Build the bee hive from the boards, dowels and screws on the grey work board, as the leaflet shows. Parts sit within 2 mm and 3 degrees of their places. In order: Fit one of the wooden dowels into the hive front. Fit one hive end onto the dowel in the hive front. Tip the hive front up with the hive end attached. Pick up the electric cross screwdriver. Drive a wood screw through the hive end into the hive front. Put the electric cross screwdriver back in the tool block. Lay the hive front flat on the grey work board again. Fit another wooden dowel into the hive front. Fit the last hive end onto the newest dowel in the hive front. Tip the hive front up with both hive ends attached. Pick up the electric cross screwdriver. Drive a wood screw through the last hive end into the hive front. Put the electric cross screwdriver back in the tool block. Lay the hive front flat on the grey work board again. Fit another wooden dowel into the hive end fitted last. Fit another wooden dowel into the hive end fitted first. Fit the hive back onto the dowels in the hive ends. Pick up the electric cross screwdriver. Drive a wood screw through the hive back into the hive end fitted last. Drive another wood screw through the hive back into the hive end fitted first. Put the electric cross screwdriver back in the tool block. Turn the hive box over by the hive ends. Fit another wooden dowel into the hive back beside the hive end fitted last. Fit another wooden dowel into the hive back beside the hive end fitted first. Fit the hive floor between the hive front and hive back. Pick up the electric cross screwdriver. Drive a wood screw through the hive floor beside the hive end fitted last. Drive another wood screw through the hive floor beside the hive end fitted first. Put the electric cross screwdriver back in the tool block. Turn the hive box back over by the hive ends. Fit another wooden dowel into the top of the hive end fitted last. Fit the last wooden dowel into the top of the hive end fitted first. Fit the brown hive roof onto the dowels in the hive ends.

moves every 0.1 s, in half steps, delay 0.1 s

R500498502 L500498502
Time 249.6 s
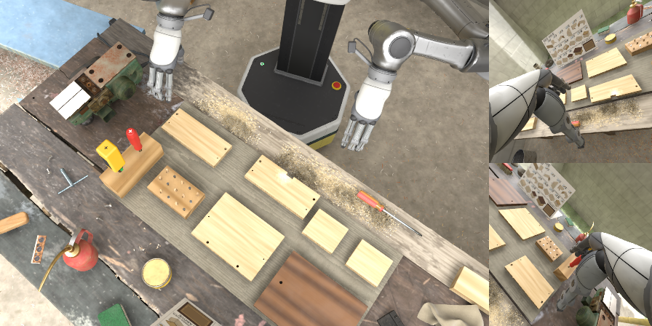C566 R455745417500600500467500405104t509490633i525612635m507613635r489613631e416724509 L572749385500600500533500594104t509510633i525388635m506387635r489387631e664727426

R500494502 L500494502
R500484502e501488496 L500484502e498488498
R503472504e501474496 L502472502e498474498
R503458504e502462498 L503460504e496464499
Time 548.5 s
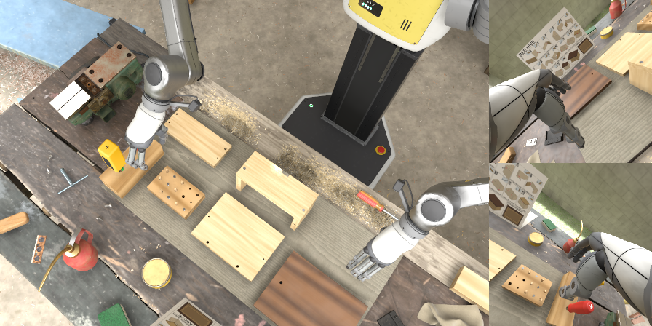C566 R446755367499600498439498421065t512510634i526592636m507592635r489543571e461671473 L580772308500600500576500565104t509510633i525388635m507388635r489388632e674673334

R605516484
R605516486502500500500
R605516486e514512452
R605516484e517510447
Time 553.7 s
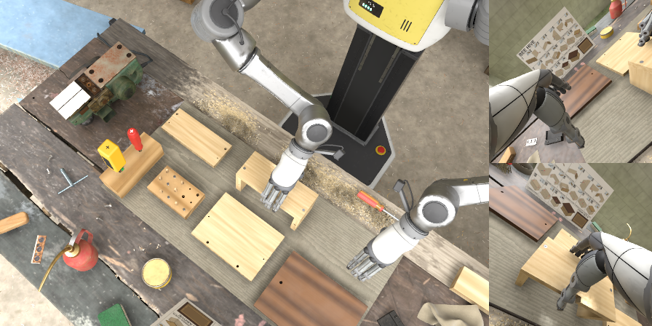C566 R530786353499600501439500421103t509491633i525611635m506611635r488611631e485696427 L580772308500600500576500565104t509510633i525388635m507388635r489388632e679682335

Le519550504
Le517554504
Le513556504
Le511560507
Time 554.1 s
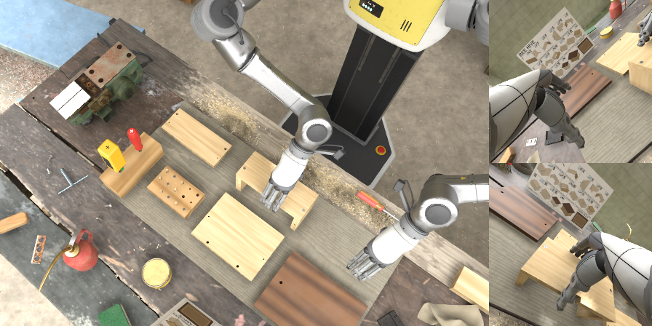C566 R530786353499600501439500421103t509491633i525611635m506611635r488611631e485696427 L580772308500600500576500565104t509510633i525388635m507388635r489388632e683690336

Le511560509
Le505544505
hold
hold
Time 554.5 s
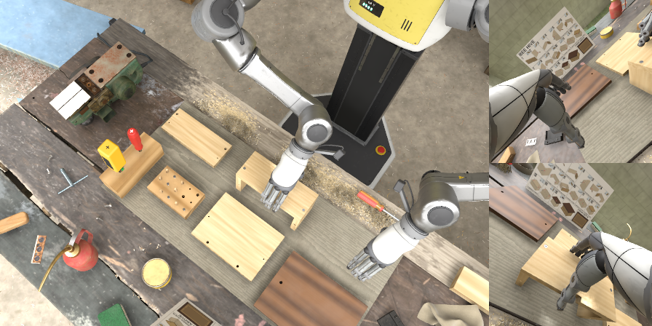C566 R530786353499600501439500421103t509491633i525611635m506611635r488611631e485697427 L580772308500600500576500565104t509510633i525388635m507388635r489388632e686701337

hold
hold
Ri500499500m500499500r500497500 Lt500499500i500501500m500501500
Rt500503501i500495500m500496500r500494500 Lr500501500
Ri500495500m500495500r500494500
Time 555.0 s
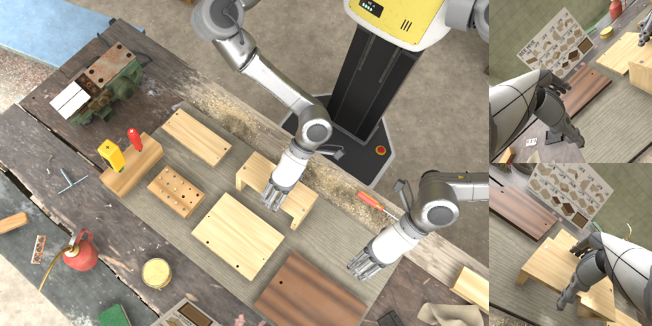C566 R530786353499600501439500421102t509491633i525610635m506610635r488609631e485696427 L580772308500600500576500565104t509509633i525389635m507389635r489388632e686701337

Ri500495500m500495500r500494500
Ri500495500m500495500r500494500
Ri500495500m500495500r500494500
Rt499496499i500496500m500495500r500499500
